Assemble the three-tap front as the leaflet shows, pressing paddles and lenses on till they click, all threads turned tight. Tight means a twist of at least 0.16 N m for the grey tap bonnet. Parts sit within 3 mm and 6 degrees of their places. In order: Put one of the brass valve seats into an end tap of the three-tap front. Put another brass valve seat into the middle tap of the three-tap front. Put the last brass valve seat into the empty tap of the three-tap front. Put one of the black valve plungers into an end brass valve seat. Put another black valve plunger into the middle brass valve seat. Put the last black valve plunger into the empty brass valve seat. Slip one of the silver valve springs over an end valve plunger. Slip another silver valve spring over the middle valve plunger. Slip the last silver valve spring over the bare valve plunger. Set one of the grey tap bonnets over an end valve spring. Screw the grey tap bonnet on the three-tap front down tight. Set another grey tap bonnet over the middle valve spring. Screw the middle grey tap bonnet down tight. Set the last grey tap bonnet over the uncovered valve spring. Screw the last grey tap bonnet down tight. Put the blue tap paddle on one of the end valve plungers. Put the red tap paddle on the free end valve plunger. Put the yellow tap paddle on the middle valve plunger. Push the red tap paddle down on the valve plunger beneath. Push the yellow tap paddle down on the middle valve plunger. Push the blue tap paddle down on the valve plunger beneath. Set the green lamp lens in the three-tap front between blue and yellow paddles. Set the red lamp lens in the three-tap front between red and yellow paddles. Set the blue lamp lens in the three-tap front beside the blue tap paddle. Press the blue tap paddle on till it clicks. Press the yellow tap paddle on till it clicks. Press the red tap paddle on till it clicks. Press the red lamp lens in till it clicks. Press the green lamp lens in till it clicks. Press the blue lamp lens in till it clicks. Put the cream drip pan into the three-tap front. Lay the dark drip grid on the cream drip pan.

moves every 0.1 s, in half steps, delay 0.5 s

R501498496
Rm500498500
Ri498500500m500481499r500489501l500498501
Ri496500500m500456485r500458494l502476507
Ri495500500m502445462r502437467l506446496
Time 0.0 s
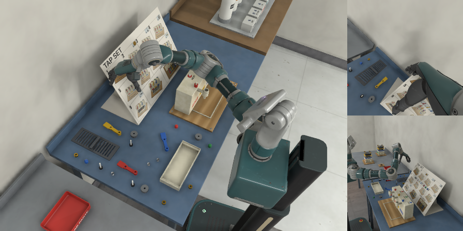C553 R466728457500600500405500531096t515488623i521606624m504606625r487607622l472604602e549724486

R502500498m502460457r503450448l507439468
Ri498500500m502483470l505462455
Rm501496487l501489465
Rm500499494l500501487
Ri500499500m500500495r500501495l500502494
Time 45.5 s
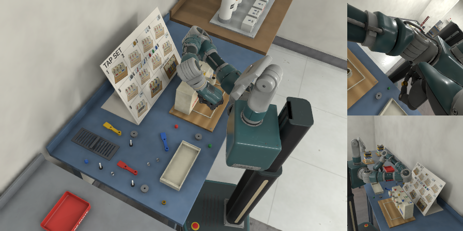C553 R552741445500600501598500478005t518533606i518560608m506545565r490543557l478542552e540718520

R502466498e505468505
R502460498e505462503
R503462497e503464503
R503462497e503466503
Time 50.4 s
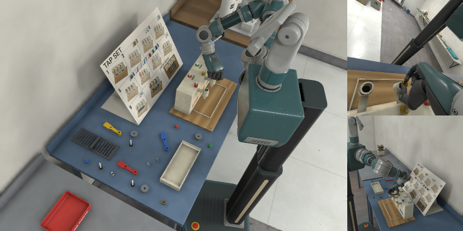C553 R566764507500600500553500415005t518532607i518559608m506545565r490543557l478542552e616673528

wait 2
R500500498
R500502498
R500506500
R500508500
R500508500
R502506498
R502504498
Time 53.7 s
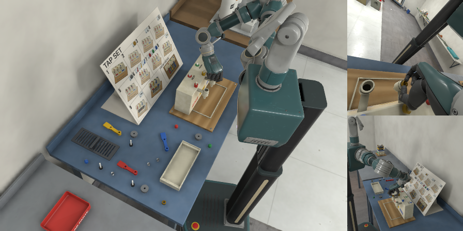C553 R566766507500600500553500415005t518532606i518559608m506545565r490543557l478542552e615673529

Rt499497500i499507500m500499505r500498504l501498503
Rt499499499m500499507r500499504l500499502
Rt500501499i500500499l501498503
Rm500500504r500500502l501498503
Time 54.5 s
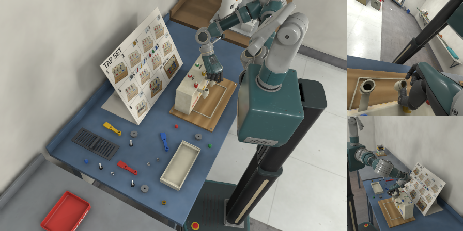C553 R566766507500600500553500415014t517527606i518568608m506544571r490541561l478540555e615673529

R501498496t499498500i499502500r500500502l500501501
R499484494
R496468489t500498500r500499501l500501501
R489456469500498500500t500499500
R480456444
R469468421500496498500
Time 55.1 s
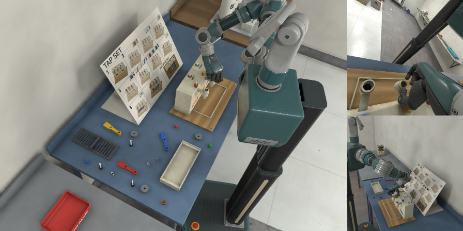C553 R566766507500600500553500415013t517527606i517567608m506544574r490541565l479538558e615673529

R462486405500496500500
R458504396500496500500
R460516397500496500500
R460522397500494500500
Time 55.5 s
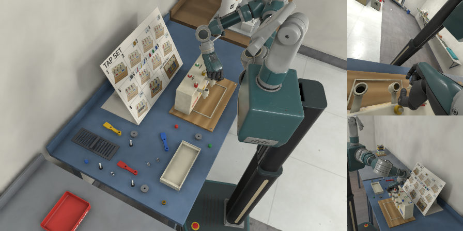C553 R564760503500600500554500416016t517525606i517569608m506544574r490540566l478539559e616672528

R462526397500494500500
R461528399500494502500
R461530399500496502500
R463532399500496502500e389562481
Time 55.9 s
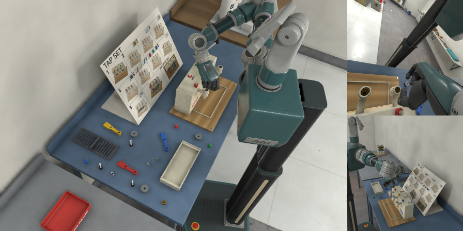C553 R555758481501600501557500418016t517525606i517569608m506544574r490540566l478539559e602680533

R465532400500494500500e388560470
R463530401500494500500e390560459
R463532399498494500500e397560448
R463532399498494502500e403556439
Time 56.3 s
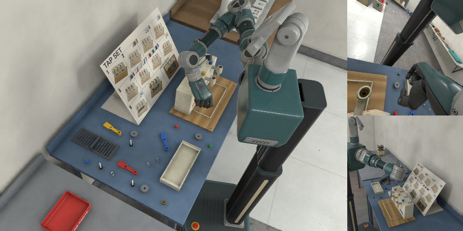C553 R546764460501600501560500420016t517525606i517569608m506544574r490540566l478539559e579695534

R465532400500494502500
R465532402500494502500
R463532401500494502500
R463532401500494502500
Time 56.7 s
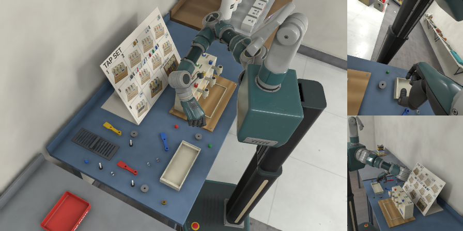C553 R539770441501600501563500423016t517525606i517569608m506544574r490540566l478539559e560705528

R463532399500494502500
R465532400500494502500e443528407
R465532402500494502500e450524405
R463532401e459524402
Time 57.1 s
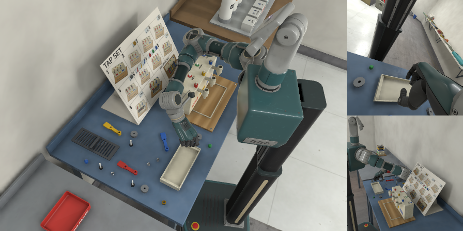C553 R529778418501600501567500426016t517525606i517569608m506544574r490540566l478539559e536719508

R465534402500496500500e468524398
R465536402500494500500e472520395
R464536404
R468532415500496502500
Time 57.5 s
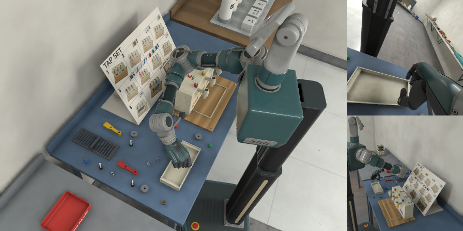C553 R521785397500600501570500429016t517525606i517569608m506544574r490540566l478539559e523726488

R475528429
R484522451
R490516471
R494508488
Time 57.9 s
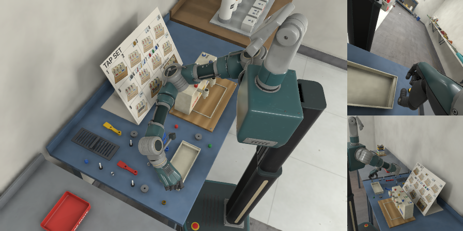C553 R513793377501600501573500431016t517525606i517569608m506544574r490540566l478539559e517731465

R499504496
hold
hold
hold
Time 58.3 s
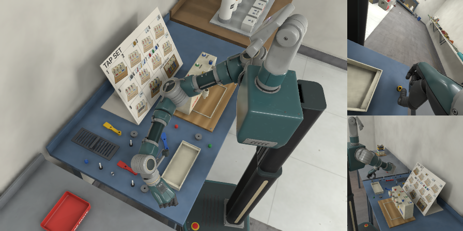C553 R509798365501600501574500432016t517525606i517569608m506544574r490540566l478539559e516733452

hold
R504500501
R503500503
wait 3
R500510498
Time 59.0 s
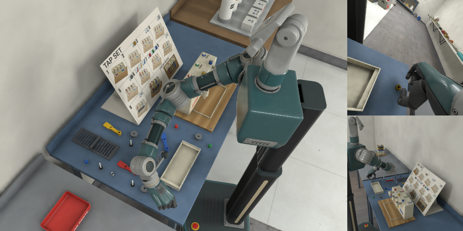C553 R508799365500600501574500432016t517525606i517569608m506544574r490540566l478539559e516733451

R500522500
R500528500
R500526500498498502500
R500526500
R500526500
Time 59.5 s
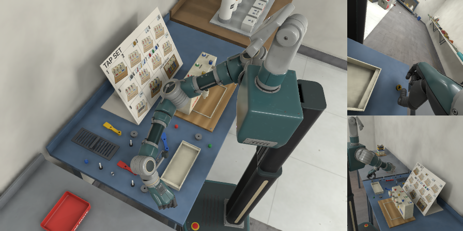C553 R509799365500600501574500432016t517525606i517569608m506544574r490540566l478539559e517733452

R500522500
R502514498
R502510498
R502508498
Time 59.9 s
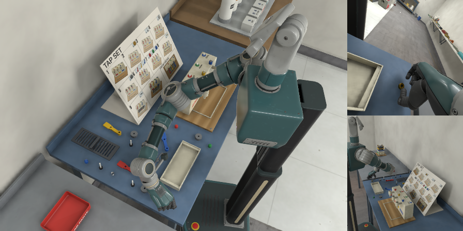C553 R508805365500600500574500433016t517525606i517569608m506544574r490540566l478539559e519736450

hold
hold
R500500502
R500496502i500500501e494492501
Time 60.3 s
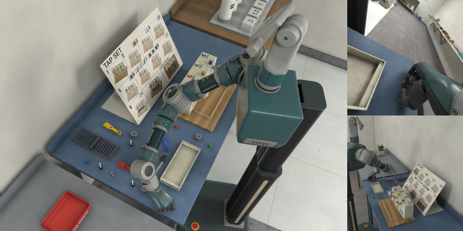C553 R508809365500600500574500433016t517525606i517569608m506544574r490540566l478539559e520737449

hold
hold
hold
Rt501505500i501495500
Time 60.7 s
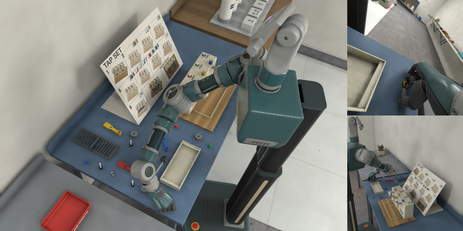C553 R508809365500600500574500433016t517525606i517568607m506544574r490540566l478539559e520737449

hold
Ri500495500
Rt500502500i500495500
Ri501495500
Rt500502500i501495500
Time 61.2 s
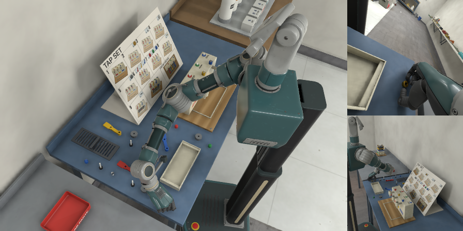C553 R508809366500600500574500433016t517525606i517568608m506544574r490540566l478539559e519736449

Rt500499500i500499499
Rt500502499i500498498m500500498r500501498l501500499
Rt500502498m500500497r500500497l501500497
Rt500504498i500496498m500500497r500500497
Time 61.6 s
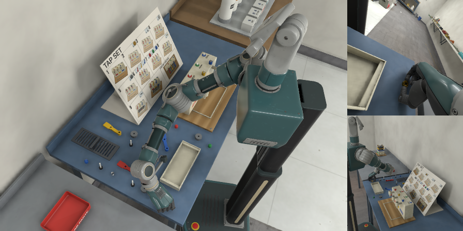C553 R508809366500600500574500433007t518530606i518561608m506544574r490540566l478539559e519736449

Rm500500497r500500497l501500497
Ri501496499m500500497r500500497
Rm500500497r500500497l500500498
R502492500i501495498m500500497l500501498
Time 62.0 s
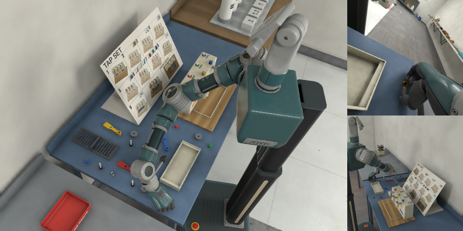C553 R508809366500600500574500433006t518531606i518560608m507544573r490540565l479539559e519736449

R504482501m500500497r500501498
R506466510m500500497l500501498
R511448523500502500500
R519438543r500501499l500501499
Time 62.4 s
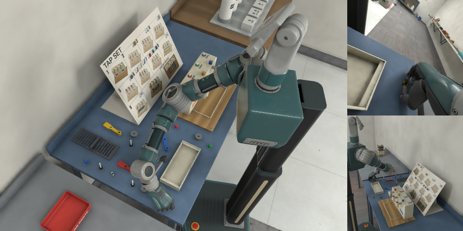C553 R508809366500600500574500433005t518532606i518560608m507544569r490540561l479539555e519736449

R527436563500504500500
R533440579e501472597
R538446587502504498500r499501499
R539456589502504498500
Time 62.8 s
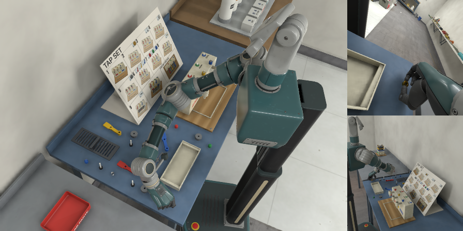C553 R509804367500600500574500433005t518532606i518560608m507544565r490541559l479540553e518735451

R539462591500504498500
R540466593500504498500
R540468593500506498500
R541470591e549466593
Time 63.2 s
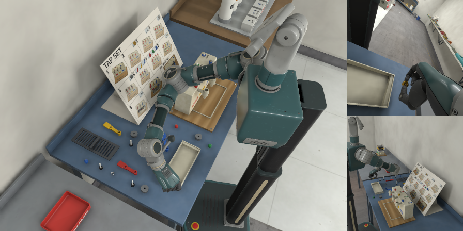C553 R515789384499600500572501431005t518532606i518560608m507544565r490542558l478541552e518729474

R542474594502504498500
R542474594502504498500
R540474593500506498500
R540474593500506500500
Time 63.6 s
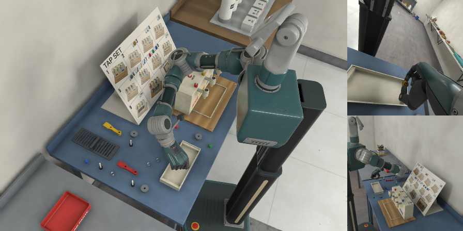C553 R523782401500600500570500428005t518532606i518560608m507544565r490542558l478541552e524725490

R542474594502504500500
R542474594502504498500
R540474593500504498500
R540474593500504498500
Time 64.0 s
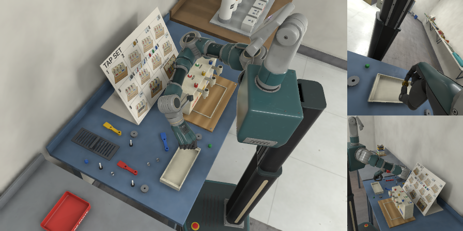C553 R531776421500600500567500426005t518532606i518560608m507544565r490542558l478541552e536718510

R542474594500506500500
R542474594
R542474596502504498500
R540474593502506498500
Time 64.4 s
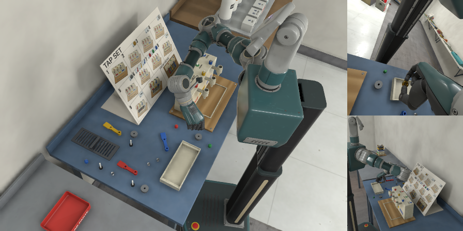C553 R541770445500600500564500423005t518532606i518560608m507544565r490542558l478541552e562705528

R540474593
R540474593500504500500
R540474595500504500500e595450479
R540476595502504498500e583456476
